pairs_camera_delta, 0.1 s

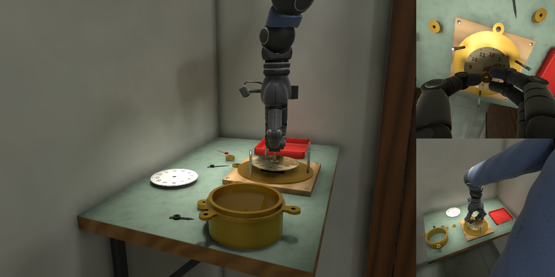R 163 25 758, 3 97 23, 24 -23 94, 13, tips 0 -19 158, 15 16 161, -15 17 161. Base. Camera 279, -3 -97 -23

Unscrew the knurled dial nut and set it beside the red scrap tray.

position x=+0 y=-2 z=+0 rotation rx=+0.0 ry=+0.1 rz=-0.1 grip=-13 thumb thumb_x=+0 thumb_y=+9 thumb_z=-5 index index_x=+0 index_y=-8 index_z=-4 middle middle_x=+0 middle_y=-9 middle_z=-5 | base forward=+0 left=+0 turn_left=+0.0
